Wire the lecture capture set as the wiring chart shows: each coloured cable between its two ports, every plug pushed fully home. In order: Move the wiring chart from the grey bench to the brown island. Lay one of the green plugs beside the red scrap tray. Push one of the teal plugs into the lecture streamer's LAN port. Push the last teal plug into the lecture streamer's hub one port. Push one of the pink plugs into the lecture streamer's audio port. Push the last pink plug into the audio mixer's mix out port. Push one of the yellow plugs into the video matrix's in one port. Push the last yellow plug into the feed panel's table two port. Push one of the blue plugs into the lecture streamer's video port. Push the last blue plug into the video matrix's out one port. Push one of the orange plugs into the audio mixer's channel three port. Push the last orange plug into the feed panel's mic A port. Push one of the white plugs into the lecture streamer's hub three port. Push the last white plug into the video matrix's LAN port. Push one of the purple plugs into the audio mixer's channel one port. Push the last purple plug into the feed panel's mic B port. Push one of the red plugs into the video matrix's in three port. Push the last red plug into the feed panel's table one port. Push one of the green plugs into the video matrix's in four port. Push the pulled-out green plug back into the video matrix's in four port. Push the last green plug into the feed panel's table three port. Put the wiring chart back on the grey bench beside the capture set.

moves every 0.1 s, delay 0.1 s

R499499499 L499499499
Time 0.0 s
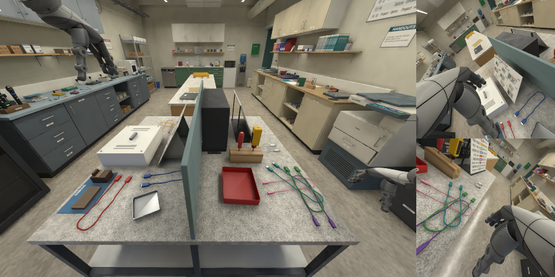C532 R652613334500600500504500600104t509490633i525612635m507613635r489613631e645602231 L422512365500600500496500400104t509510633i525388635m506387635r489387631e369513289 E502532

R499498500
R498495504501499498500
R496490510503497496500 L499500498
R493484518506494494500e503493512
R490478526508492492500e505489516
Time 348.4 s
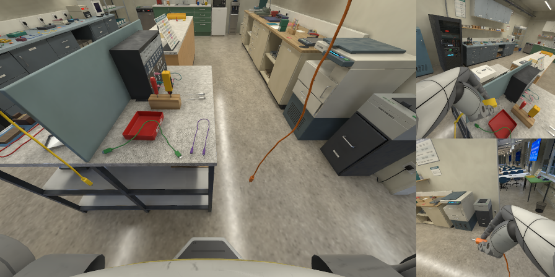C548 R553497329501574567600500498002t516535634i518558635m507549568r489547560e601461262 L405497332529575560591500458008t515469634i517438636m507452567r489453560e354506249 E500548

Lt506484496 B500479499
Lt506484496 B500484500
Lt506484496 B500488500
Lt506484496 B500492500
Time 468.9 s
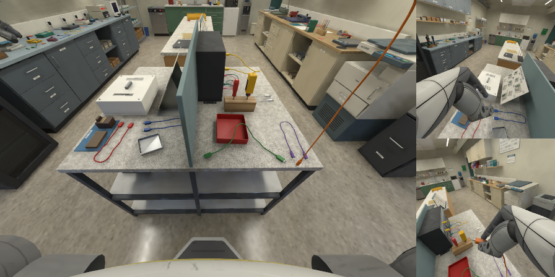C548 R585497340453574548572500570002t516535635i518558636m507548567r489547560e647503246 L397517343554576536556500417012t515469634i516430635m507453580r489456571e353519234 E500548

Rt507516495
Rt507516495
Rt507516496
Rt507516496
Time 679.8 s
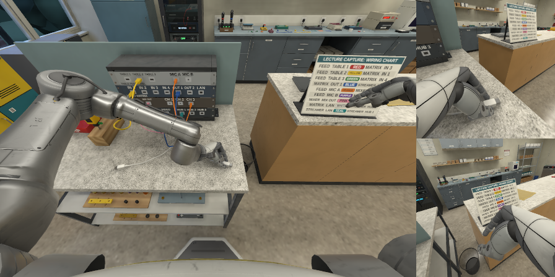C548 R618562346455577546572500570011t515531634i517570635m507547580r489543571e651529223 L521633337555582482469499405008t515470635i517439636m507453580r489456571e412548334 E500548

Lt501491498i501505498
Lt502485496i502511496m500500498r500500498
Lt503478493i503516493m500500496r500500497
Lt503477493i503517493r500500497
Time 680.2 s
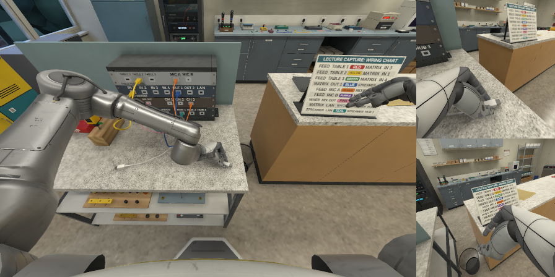C548 R618562346455577546572500570011t515531634i517570635m507547580r489543571e651529223 L521633337555582482469499405006t515470635i518442636m507453580r489456571e412548334 E500548

Lt503477493m500500497r500500497
Lt503477493m500500497r500500497
Lt503478493m500500497r500500497
Lt503478493m500500497r500499497
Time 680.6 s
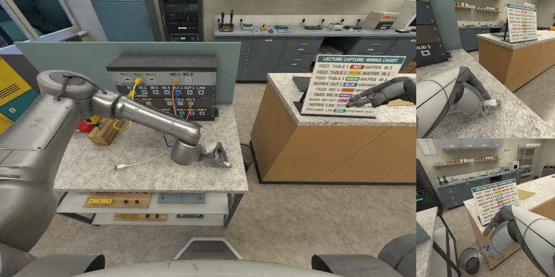C548 R618562346455577546572500570011t515531634i517570635m507547580r489543571e651529223 L521633337555582482469499405005t515469635i520443636m507453574r489456566e412548334 E500548

Lt503478493m500500497r500499497
hold
Lm500500497r500499497
hold
hold
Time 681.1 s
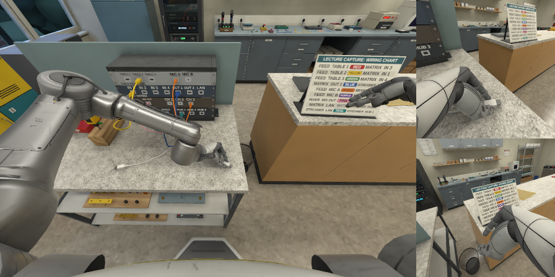C548 R618562346455577546572500570011t515531634i517570635m507547580r489543571e651529223 L521633337555582482469499405005t515469635i520443636m507453570r489455562e412549334 E500548

L503490503501491500500t505469489i503524488m500499499r500499499
L506478508501481501500t506464486i504529485e511500505
L503474516501473501500t506464486i505530484m500499499e516500506
R497498498 L497478525501467501500t506464485m500499499e521502506
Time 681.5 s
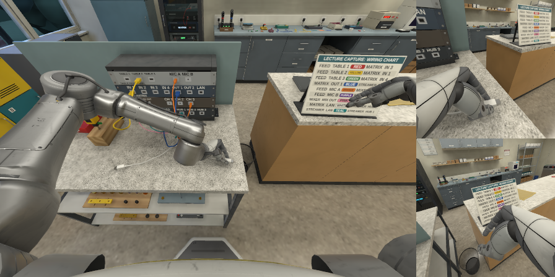C548 R618562346455577546572500570011t515531634i517570635m507547580r489543571e651529222 L522627341556582495491499400004t516468635i518442636m507452569r489454560e415548334 E500548

R486495503500499501500 L492484530501465501500t506464486
R473496509499497503500 L490487533500464501500t506465486
R461510515497490508500 L487491533500464501500t506465486
R453525518494483513500 L486491533500463502500t506465485
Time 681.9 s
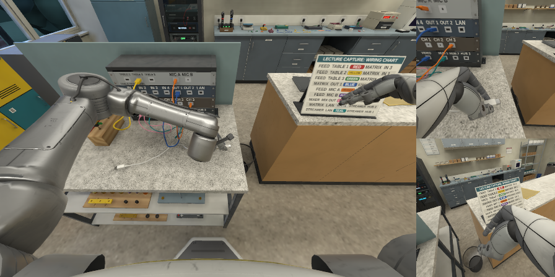C548 R608563350448575541567505574011t515531634i517570635m507547580r489543571e651525229 L518622355551583522541499409005t516467635i518442636m507451568r489454560e424551337 E500548

R452535519491481516500 L483492532500463502500t506465485
R453538519490481517500 L481492530500464502500t506465485e529497504
R453539520489481517500e493492561 L478493529499464501500t506465486e532483504
R453540521489482515500 L476494529499464501500t506465486e531479504
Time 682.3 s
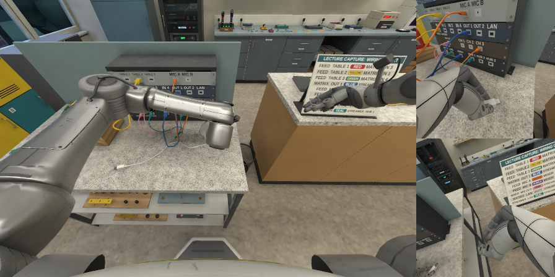C548 R590576356427566517544527586011t515531634i517570635m507547580r489543571e650518244 L511619367535584541576499435004t516467635i518442636m507451568r489454560e431552337 E500548

R452542521487483514500 L475495528499463501500t506465486e532481502
R452541521487484513500 L474496528499464501500t506465486e528483500
R455538518487485511500 L471496529499469501500t506465486e518492500
R460534515488487508500e484537555 L469498530499476501500t506465486e510496499
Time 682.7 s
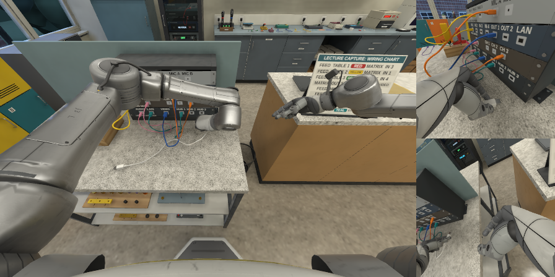C549 R568593364415549482512552585011t515531634i517570635m507547580r489543571e643525277 L499617381508585551599499485004t516467635i518442636m507451568r489454560e444542337 E500548

R465526511492492505500e486535541 L476500531500486501500t506465486e508495500
R473521507496497503500 L487502531t506465486e509498499
R485511503 L496502525t506465486
R495503500501500500500 L498502519t506465486
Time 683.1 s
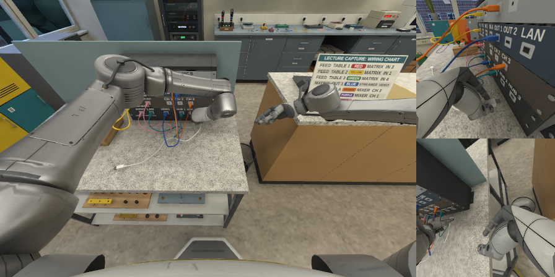C549 R558602368414542471502559581011t515531634i517570635m507547580r489543571e640534288 L492619393501586551600500498004t516467635i518442636m507451568r489454560e446542337 E500548

R498499499 L499501510t506465486
Lt506465486
Lt505468488i506528486
Lt504476492i504521491m500500499
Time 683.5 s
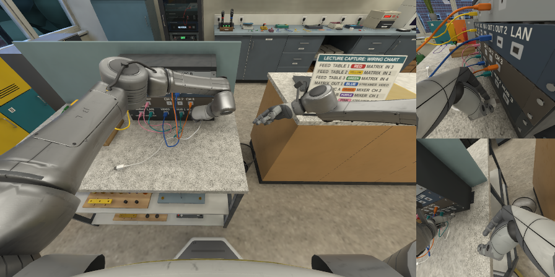C549 R557603368414543471502558581011t515531634i517570635m507547580r489543571e640535290 L492620397501586552600500498004t516467635i518442636m507451568r489454560e448543337 E500548

Lt504482495i503515494r500499499
hold
L500499498
Li502516494r500501500
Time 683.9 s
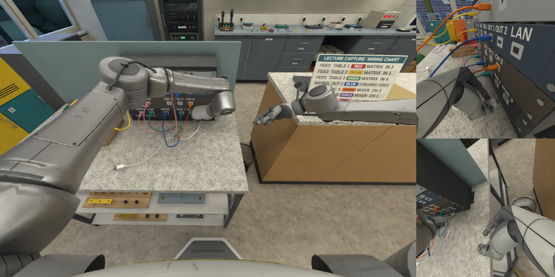C549 R557603368414543471502558581011t515531634i517570635m507547580r489543571e640535290 L492620397501586552600500497005t516467635i519441636m507451567r489453559e448543337 E500548

hold
hold
hold
hold
